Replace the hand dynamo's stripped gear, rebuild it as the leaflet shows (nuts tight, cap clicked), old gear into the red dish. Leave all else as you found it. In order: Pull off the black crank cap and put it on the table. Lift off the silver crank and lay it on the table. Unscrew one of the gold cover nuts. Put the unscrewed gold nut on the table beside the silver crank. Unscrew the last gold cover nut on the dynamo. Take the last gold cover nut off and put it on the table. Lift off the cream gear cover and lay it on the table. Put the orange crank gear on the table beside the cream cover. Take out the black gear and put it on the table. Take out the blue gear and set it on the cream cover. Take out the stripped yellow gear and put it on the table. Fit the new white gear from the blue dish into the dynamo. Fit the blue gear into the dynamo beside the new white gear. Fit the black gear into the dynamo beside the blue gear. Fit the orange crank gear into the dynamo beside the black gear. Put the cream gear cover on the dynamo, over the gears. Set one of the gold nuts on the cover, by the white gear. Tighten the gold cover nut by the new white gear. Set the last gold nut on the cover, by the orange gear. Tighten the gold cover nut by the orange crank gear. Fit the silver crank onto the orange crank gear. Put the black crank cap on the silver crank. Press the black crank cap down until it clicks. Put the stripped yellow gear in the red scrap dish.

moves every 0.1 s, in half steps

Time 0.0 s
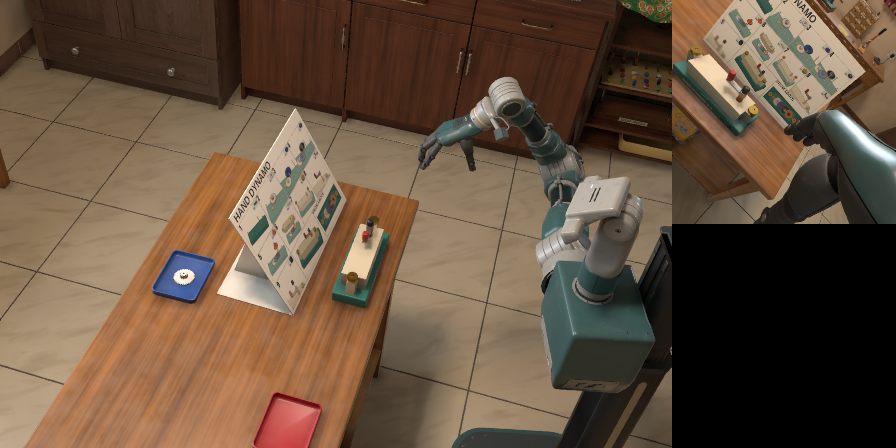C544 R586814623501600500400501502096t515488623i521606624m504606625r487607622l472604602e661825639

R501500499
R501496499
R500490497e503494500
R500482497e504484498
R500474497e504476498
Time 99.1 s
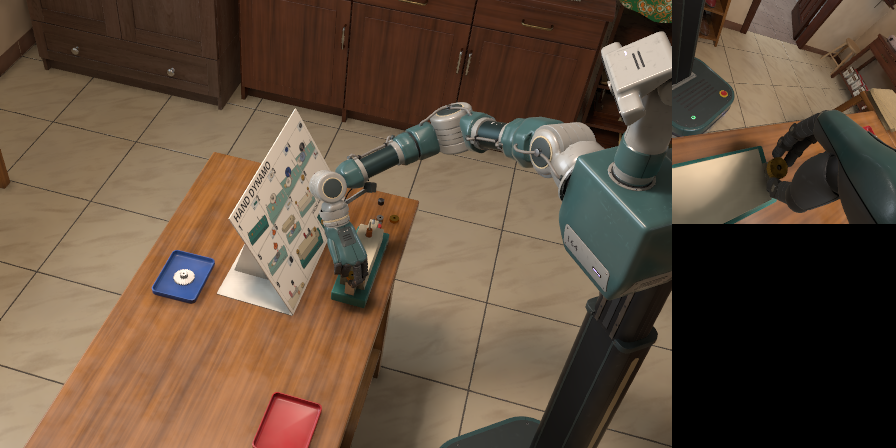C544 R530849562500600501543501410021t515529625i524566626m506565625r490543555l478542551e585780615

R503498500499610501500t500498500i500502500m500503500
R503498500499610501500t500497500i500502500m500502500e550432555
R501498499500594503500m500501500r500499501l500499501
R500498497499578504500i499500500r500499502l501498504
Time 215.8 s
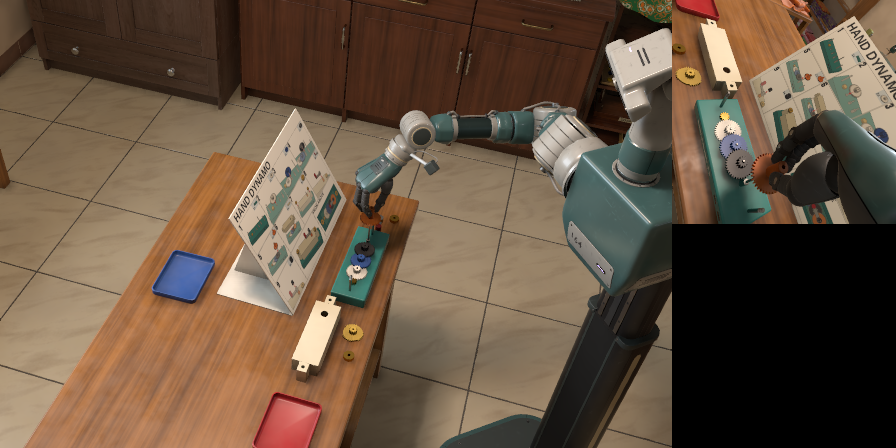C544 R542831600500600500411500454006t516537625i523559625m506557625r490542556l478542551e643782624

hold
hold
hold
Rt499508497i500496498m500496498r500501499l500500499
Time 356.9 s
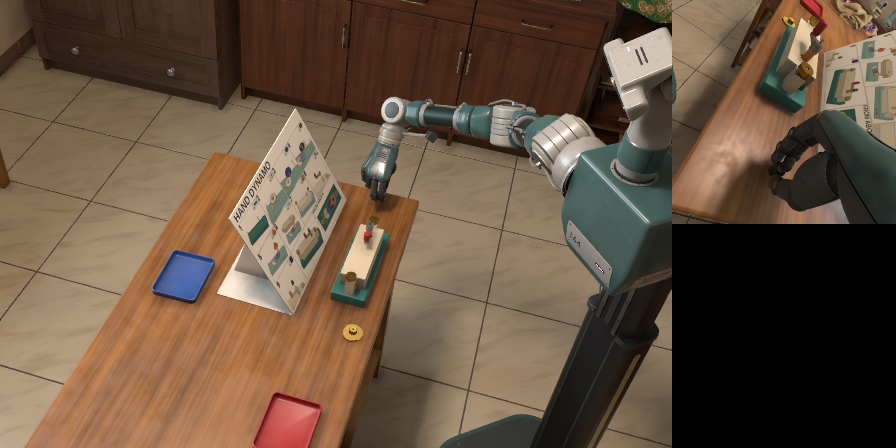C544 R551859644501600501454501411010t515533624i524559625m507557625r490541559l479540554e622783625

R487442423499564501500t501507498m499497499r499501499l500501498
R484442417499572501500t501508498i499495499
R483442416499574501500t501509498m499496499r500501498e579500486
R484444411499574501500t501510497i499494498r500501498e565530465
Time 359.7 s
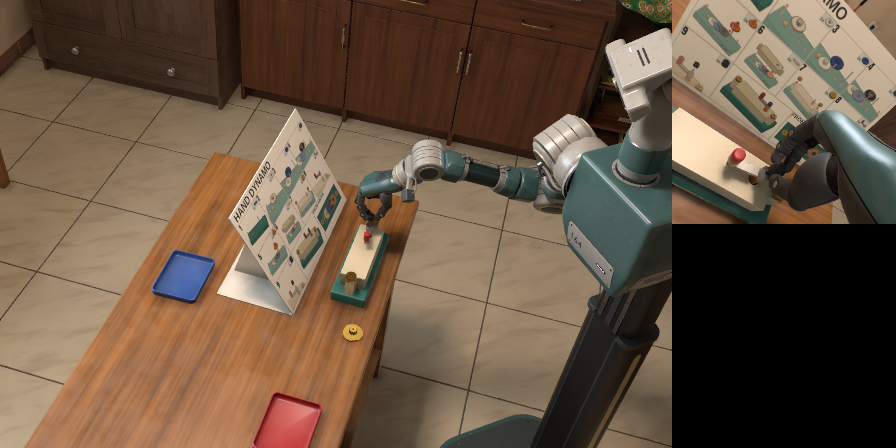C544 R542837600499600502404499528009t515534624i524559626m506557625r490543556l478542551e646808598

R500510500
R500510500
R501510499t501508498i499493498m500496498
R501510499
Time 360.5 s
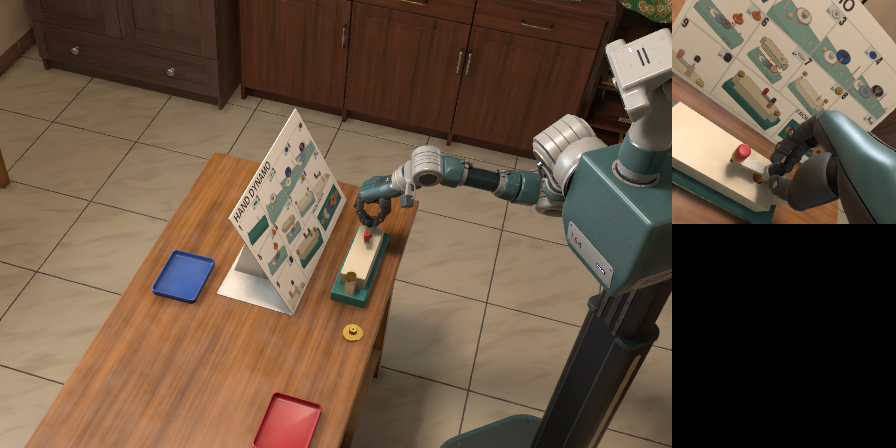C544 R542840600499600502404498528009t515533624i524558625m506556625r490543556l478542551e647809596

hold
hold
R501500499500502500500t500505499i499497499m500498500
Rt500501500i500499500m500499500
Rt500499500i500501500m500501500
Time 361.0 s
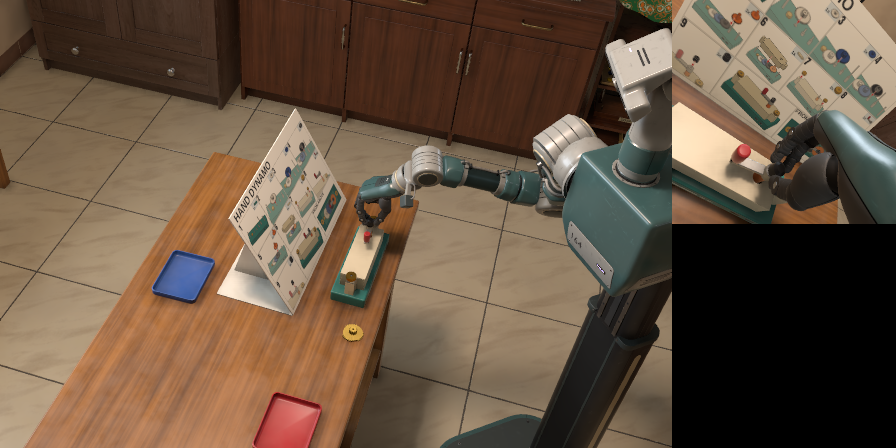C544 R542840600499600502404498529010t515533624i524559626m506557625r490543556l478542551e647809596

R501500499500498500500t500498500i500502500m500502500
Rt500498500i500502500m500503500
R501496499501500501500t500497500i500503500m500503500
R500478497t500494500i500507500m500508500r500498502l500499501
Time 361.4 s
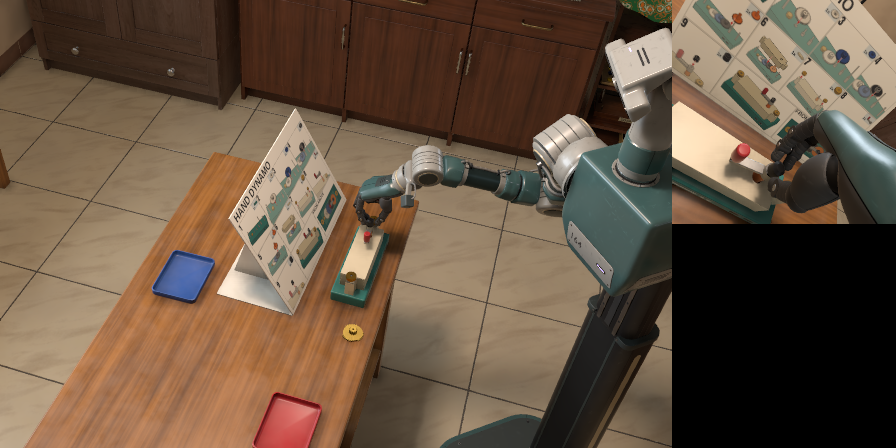C544 R542840600498600502404498528016t515530624i524562626m506560625r490543556l478542551e647809596

R501464496500500503500t500496500r500497504l501498505
R501464496502500510500i499504500m500506500r500498506l501497505
R503474497505500518500l501498505
R504486496505500521500r500500502l500500503
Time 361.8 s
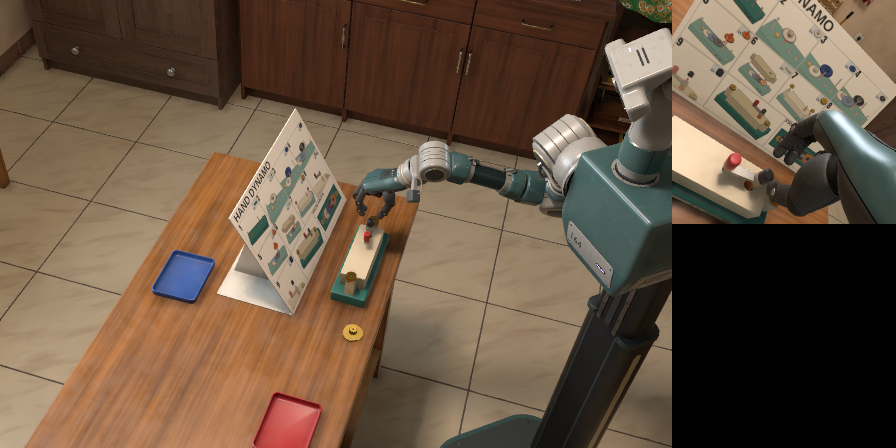C544 R542834600492600504405491528026t514526624i524567626m506567625r490540562l479539556e649809596

R504492496503500517500r500500502l500500503
R503496497502500510500r500500502
Rr500500502
Rr500500502
Rr500500502l500500501
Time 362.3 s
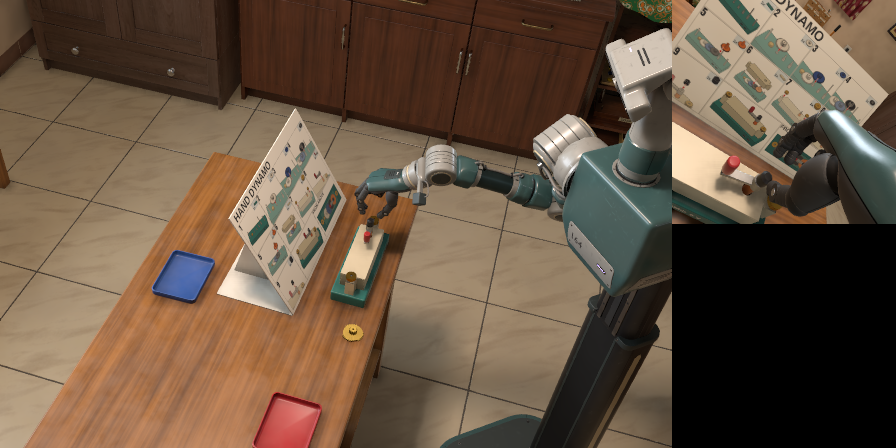C544 R542833600483598505406483528026t514526624i523567626m506567625r490540564l478539559e653809592

Rt501500500i500501500
Rt515506500i501513501m501505502r500500502
Rt539523492i503537497m501524505r499500516l501499506
Rt549543477i503559484m500556498r496526548l497508530
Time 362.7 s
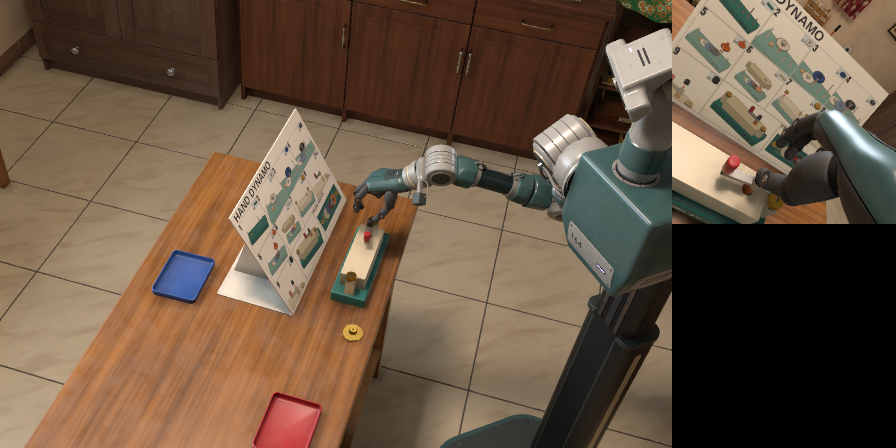C544 R542833600484599505406483528034t542539622i526592626m507583630r490539576l479538564e653809592

Rt536556462i502556476m498568484r493577547l486543543
Rt504558455i500538476m498557474r493598517l479576523
Rt487539470i500517485m498530479r496575487l482570498
Rt489517486i499503496m499508493r499531483l495538487
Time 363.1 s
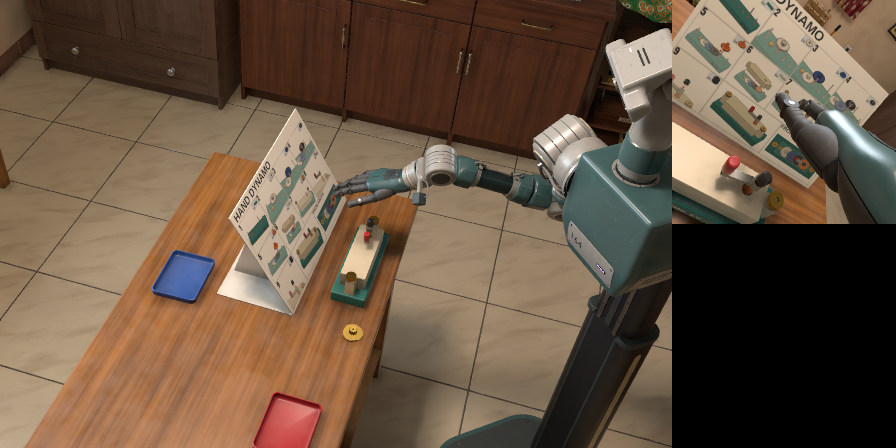C544 R542833600484599505406483528030t563599577i527640601m505648608r483632609l459607598e653809592

Rt495501501i497493506m499491507r500509492l500514490
Rt499486509i491463524m499451521r501482511l502498502
Rt491473513i491432527m500410501r504430513l507461514
Rt480460509i495419515m502412466r507405479l515426496
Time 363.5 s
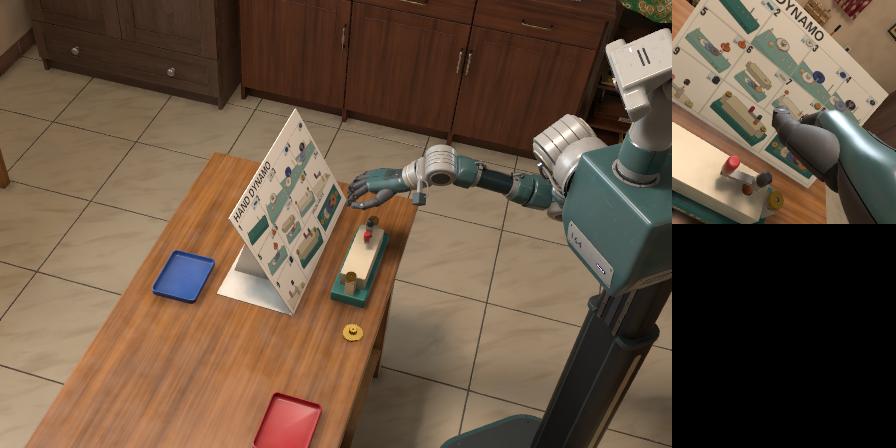C544 R542833600484599505406483528000t551584587i517592628m503576621r485592620l465594603e653809592

Rt468455496m503446452r506426453l515430467
Rt475469494i501472496r504470453l504461457
Rt485482495i500492498l504491473
Rt493494498i500497499m500499494r500500492l504500494
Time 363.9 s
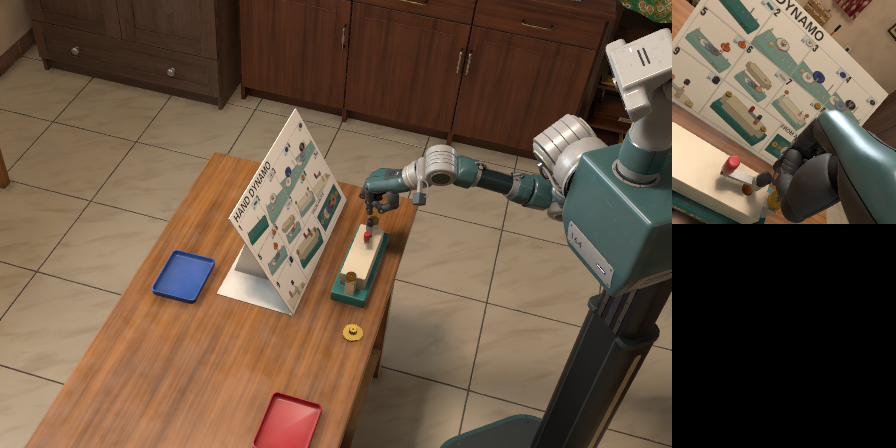C544 R542833600484599505406483528000t524546582i517550625m506543578r490540568l476538562e653809592

R500502500t497498498m500500496l502501497
R506512503
R510524507t499499498
R509526505
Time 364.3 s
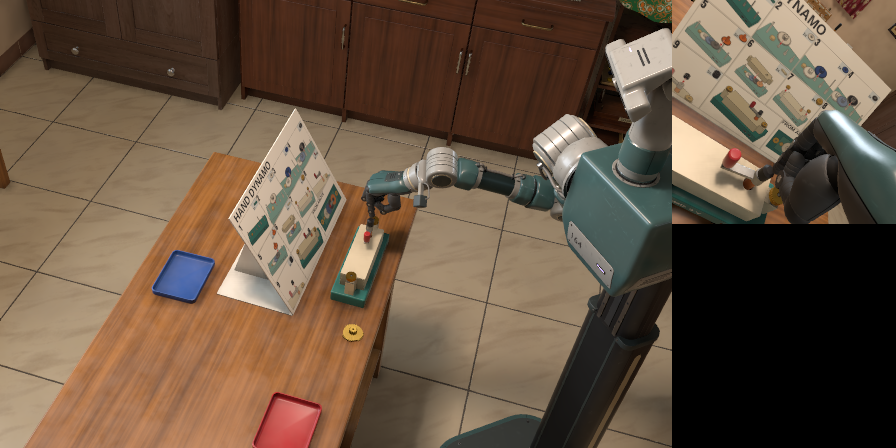C544 R544836601484599505406483528000t522544580i517548625m506544575r490540566l478539560e655809592

R503520500
R500514497500498500500
R501516496i500499500
R500518497
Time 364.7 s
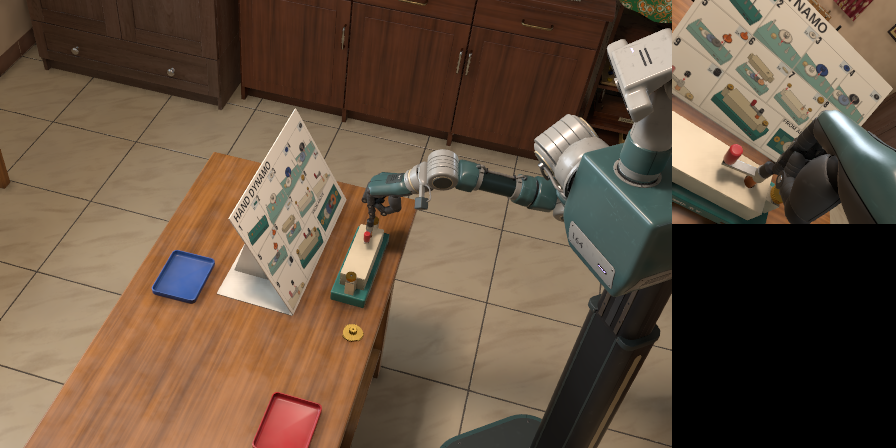C544 R544837601482598505406482527000t521544580i517548625m506544575r490540566l478539560e656809591

R500522497
Ri500499500
Ri500501500
hold
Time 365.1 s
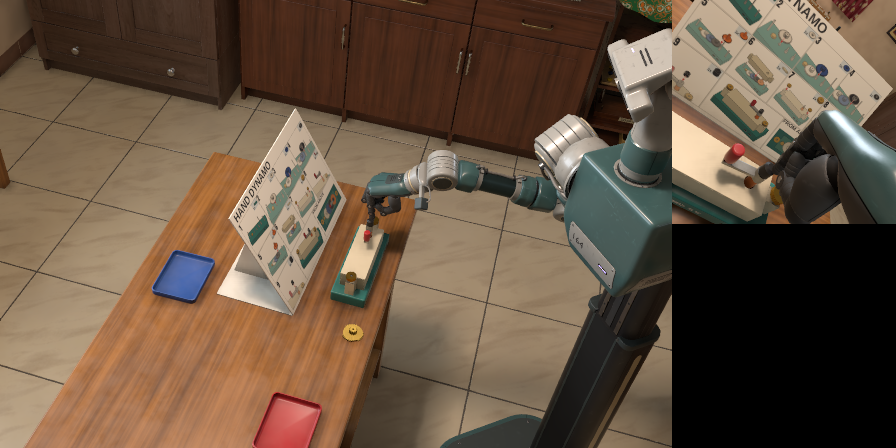C544 R543837601482598505406481527000t521544580i517548624m506544575r490540566l478539560e656809591

hold
Ri500502501
R504516496i499503501
R504498496i500502501
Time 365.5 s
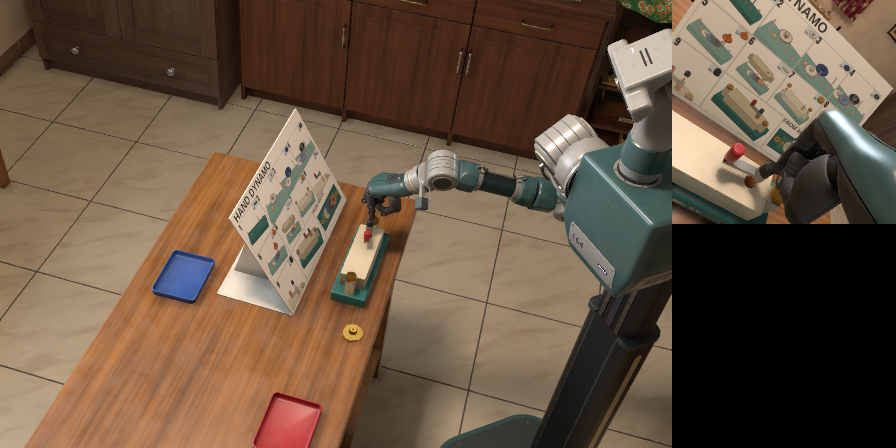C544 R544837601482598505406482527000t521544580i517549625m506544575r490540566l478539560e656809591

R501478493500500494500i500499500
R494462483497500489500
R490458472494502480500i500499500
R492468471495502476500
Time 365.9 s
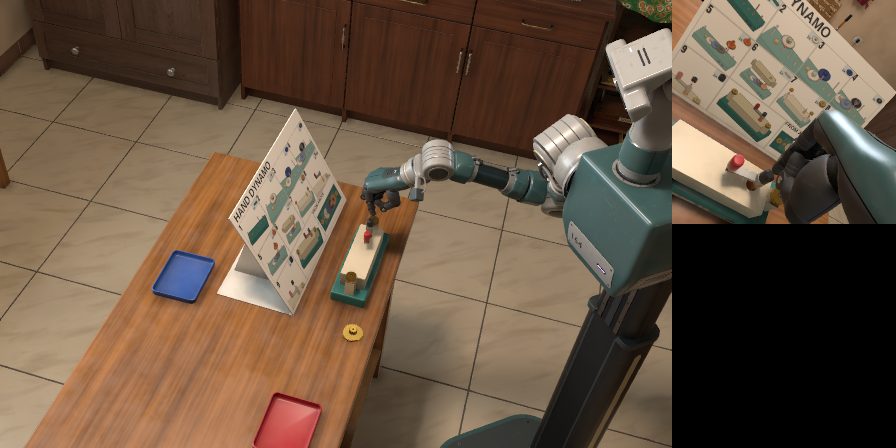C544 R543831598492600502404492528000t521544580i517548625m506544575r490540566l478539560e650809595

R493482475495500479500
R498492485
R501496493498500496500
hold
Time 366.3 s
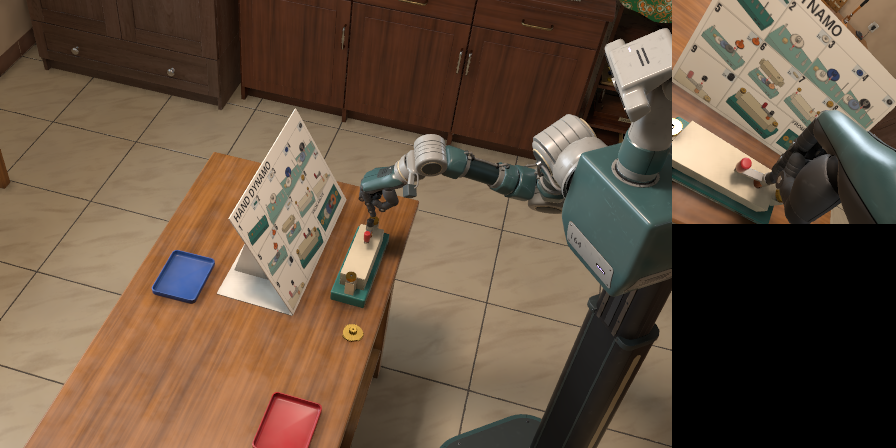C544 R543829595500600500404500528000t521544580i517547624m506544575r490540566l478539560e643809599

hold
R499500499
Rt500501508i499510503
Rt498493528i497529505
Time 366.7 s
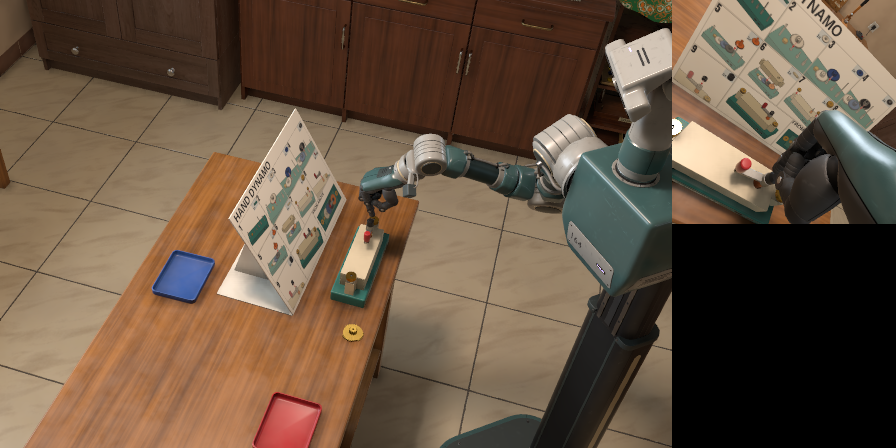C544 R542829595500600500404500528000t521544585i517552626m506544575r490540566l478539560e643809599

Rt495469542i497546502
Rt495451534i499547497l501500500
Rt496452516i501532495
Ri501516496
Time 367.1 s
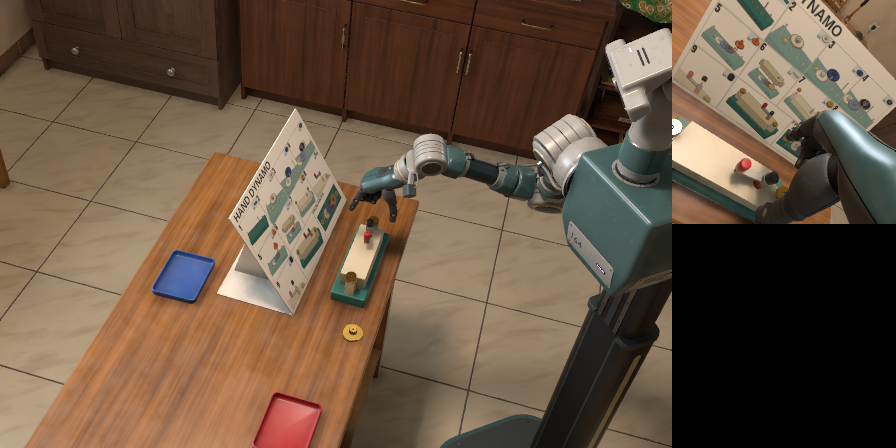C544 R542829595500600500404500528064t516495625i515603625m506544575r490540566l478539560e643809599

Rt499488497
Rt500496499
R500500494500498500500t500504501i500497501
R496508475500490500500t500511501i500491501
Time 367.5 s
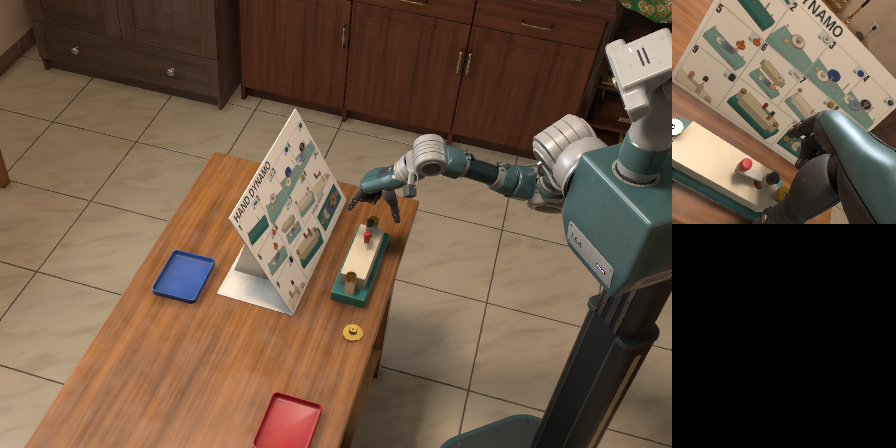C544 R542829595500600500404500528070t515489623i515605624m506544575r490540566l478539560e643809599

R492518452500482500500t500515501i500488501
R490528428501474499500t500512500i500488500
R487534414500470500500t500511500i500488500
R487538409500466500500t500513500i500487500
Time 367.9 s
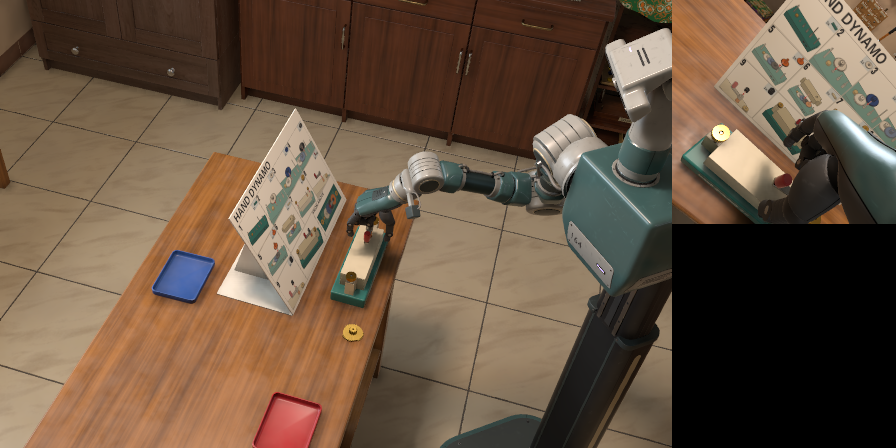C544 R540835582500600500401500511046t515506624i515589625m506544575r490540566l478539560e641810598

R487538409500466500500t500514500i500487500
R485536407500466500500t500511500i500488500
R485538407500466500500t500509500i500488500
R485542407500464500500t500508500i500489500
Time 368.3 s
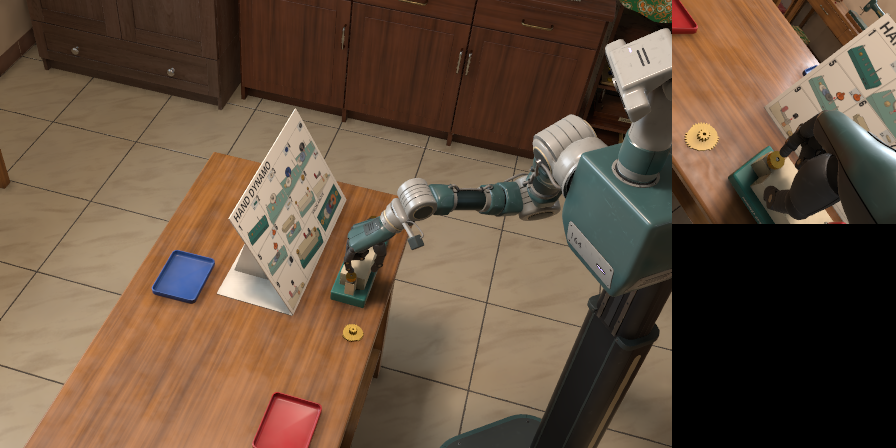C544 R536844560500600501401501483021t515521625i516571625m506544575r490540566l478539560e635812596

R487544409499464501500t500508500i500495500
R487544411499466501500t500503500i500496500
R488542416500468500500i499500500
R490534428500474500500t500503499i500494499m500500499r500500499l501500499
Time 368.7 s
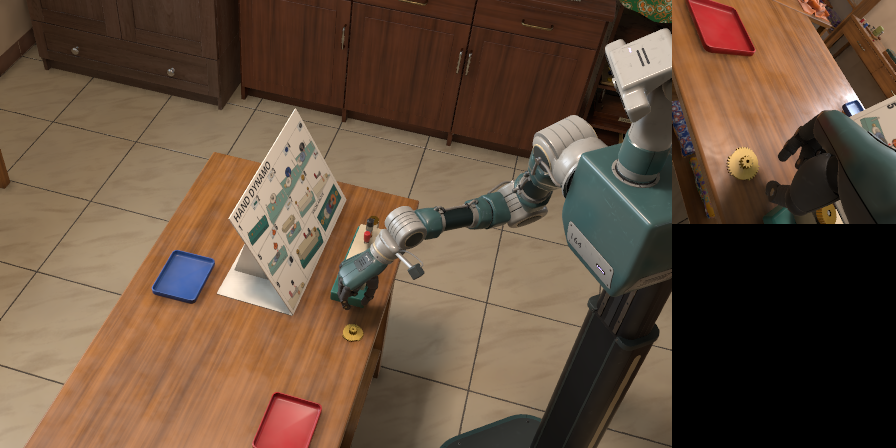C544 R533853542500600501409501460014t515526625i515567625m506544575r490540566l478539560e626814593

R494526445500480500500t500502500i500499500m500500499r501500500l501500500
R497514470t500504499i500496499r500500499
R500504489499496501500t499500500i500501500m500500501r500500501
hold
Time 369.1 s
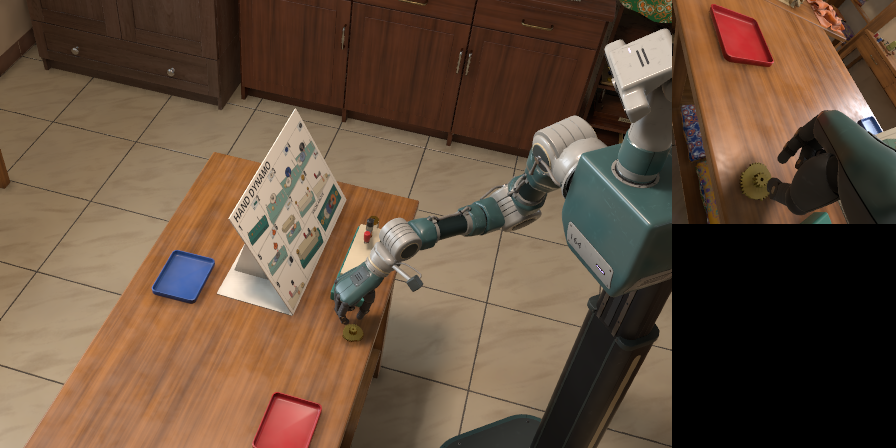C544 R532856537500600500412500453010t515529624i516564625m506543574r490540566l479539560e622815591

hold
hold
hold
R504516501
R506534503
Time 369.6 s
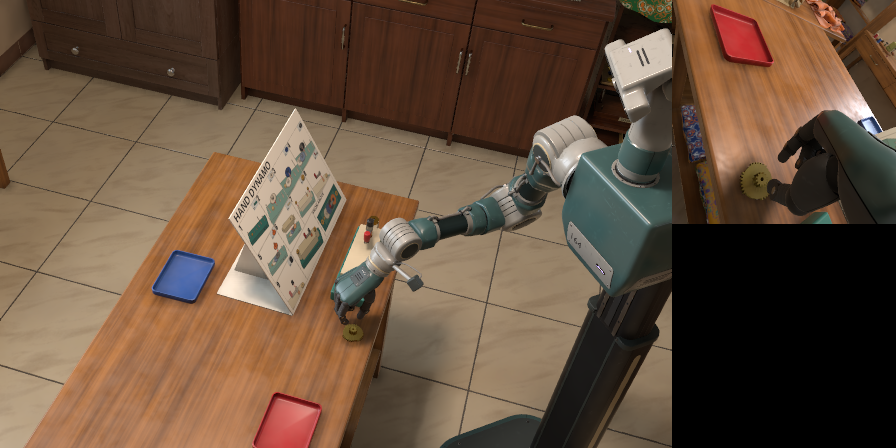C544 R532856537500600500411500453011t515528624i516565625m506543575r490540566l479539560e623815591

R506542503
R504540501
R504532501
R503524500
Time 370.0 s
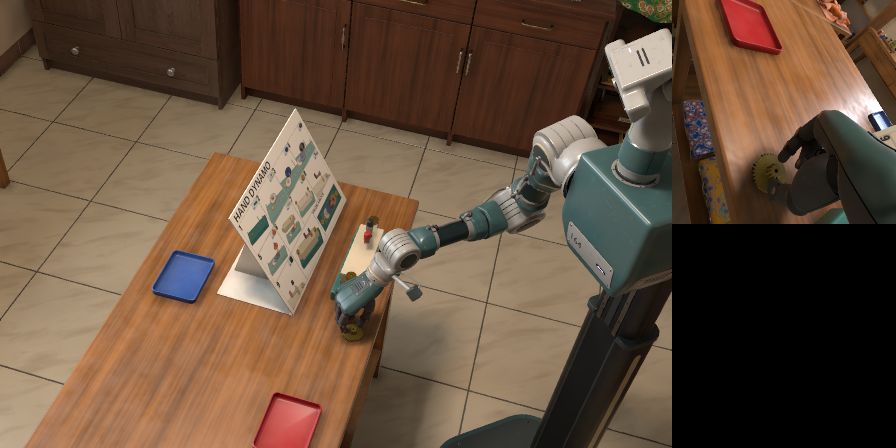C544 R533865537500600500411500454011t515528624i516565625m506543575r490540566l479539560e625816590

R501512499500500500500
hold
Rt501503500i500498500m500500499r500500499
Rt501508499i500494499m500500497r500500497l500500498
Rt502510498i501492498l500500497
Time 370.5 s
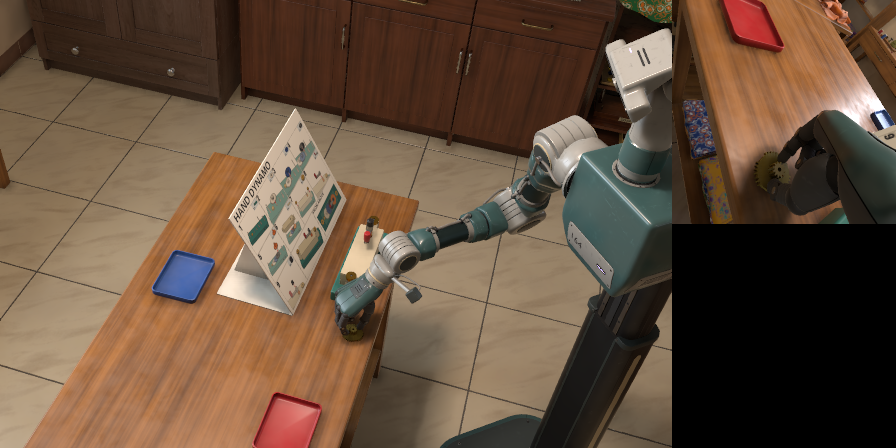C544 R533866537500600500411500454009t515530624i516563625m506543573r490540565l479539559e625816590

Rt501509498i501493498m500500497r500500497l501500497
Rm500500497r500500497l501501497
Rm500500497r500500497
R503496500t500504499m500500497r500500497l500500498
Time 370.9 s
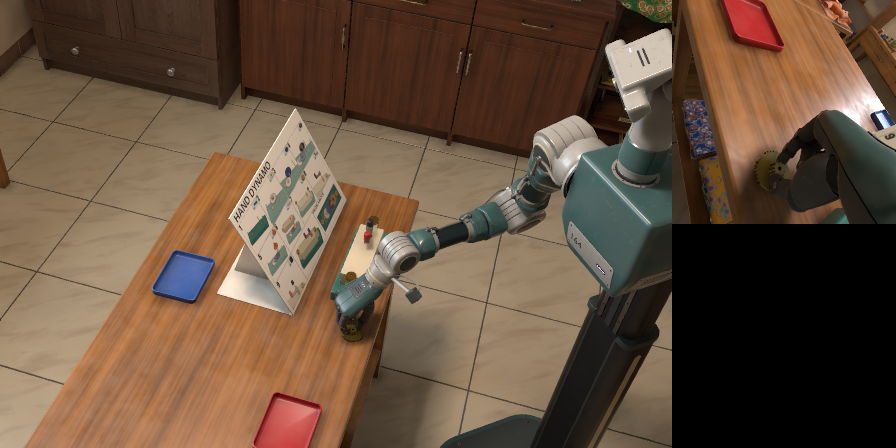C544 R533866537500600500411500454003t515534623i516560624m506544569r490540561l479540555e625816590

R501476499m500500497r500500497l500500498
R497456492t500503499i500497499m500500497l500500498
R480456463t500501500i499499500r500501498
R465472432500498500500r499502500l500501500
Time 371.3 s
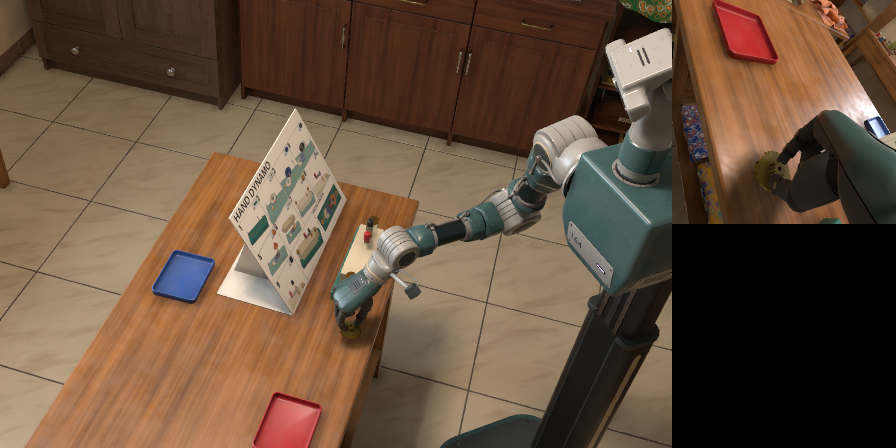C544 R531860535500600500411500454003t515534623i516560624m507544566r490540559l479540553e622816589

R453486410t500501500i500499500m500500501
R450492404500498500500i500498500r500501501l500500501
R450494404500498500500m500500502r500500501
R451494406500496500500
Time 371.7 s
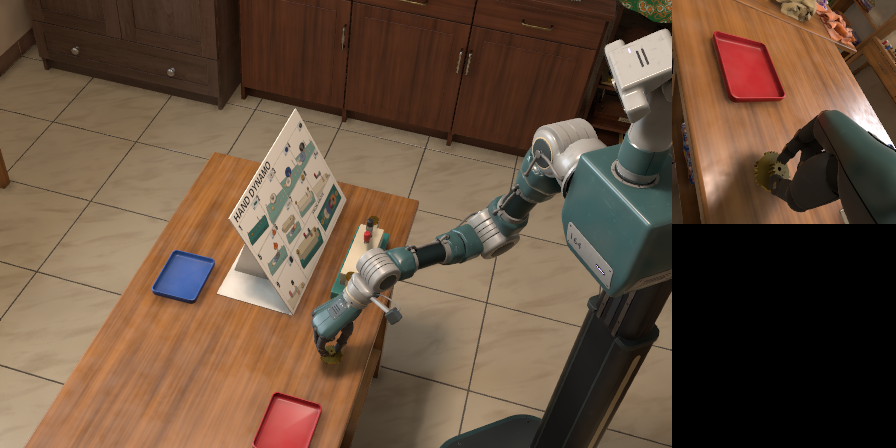C544 R519858513501600500413501452004t515533624i515561625m507543567r490541560l478540554e608820574

R453494407t500502499i500497499
R451494406499498501500t500503499i500496499
R451492406499498501500t501504499i501496499m500501499e434486433
R451492406t501505499i501495499r500501499e424474446
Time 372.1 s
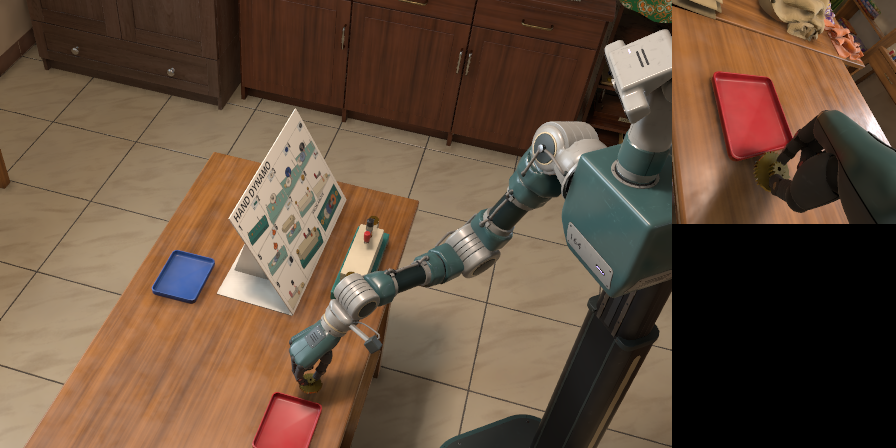C544 R510857496501600500413501450003t515534623i516560625m507544567r490541560l478540554e595819558

R451494408499498501500t501506499m500501498r500501498l500501499e418464454
R453494413499496501500i501494498m500500498l500501498e422460452
R462494426t500505499m500500498r500501498e435462459
R471494443t500506499m500500498e448466468
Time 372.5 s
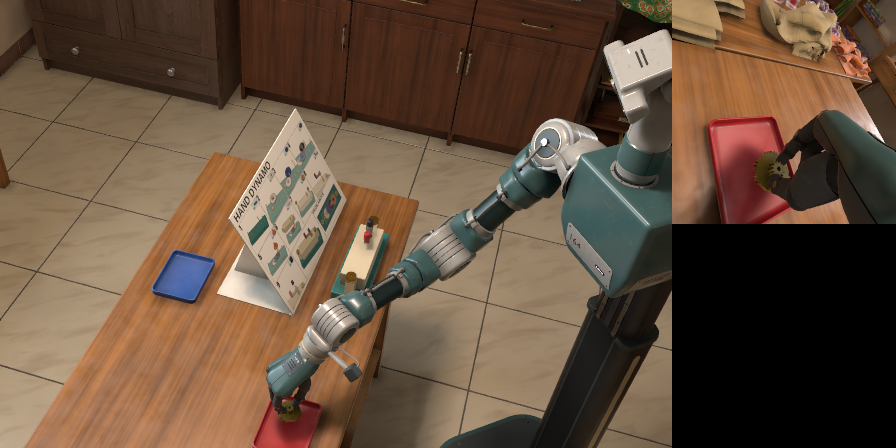C544 R500856477501600500415500448003t516534624i516560625m507544565r490542558l478541552e579811549

R486496471e470478483
Rt500505499i500496499
R503500500t500504499
Rt500502499i500498500m500500502r500499501l501500501
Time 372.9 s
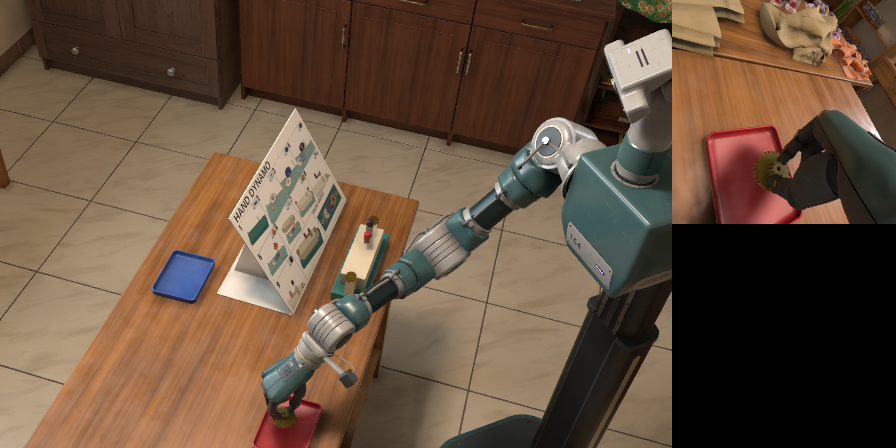C544 R497856474500600500415500448003t515534624i516560625m507545564r490543557l478541552e575809547

Rm500500503r500499502
R503502500l501499502
R507518495i501496499m500500502r500500502e493498502
R510538493e492496503
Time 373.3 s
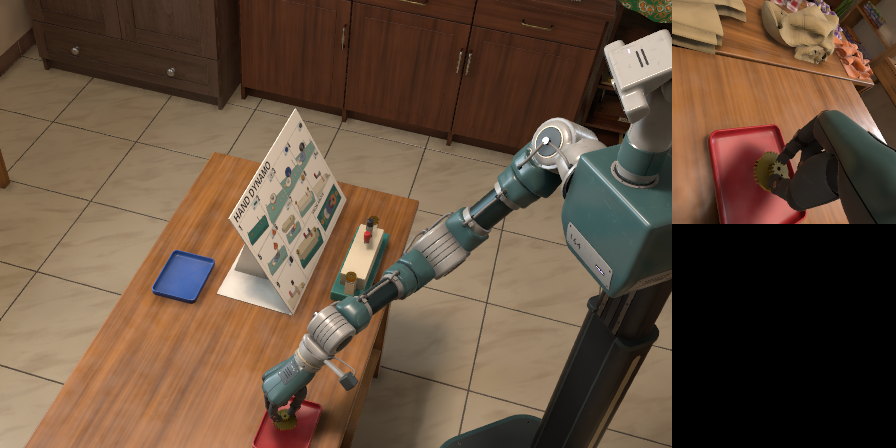C544 R498859473500600500415500448004t515534624i516560625m507544567r490542560l479540554e575809547

R507542495e493496499
R504532498
R504518498
hold
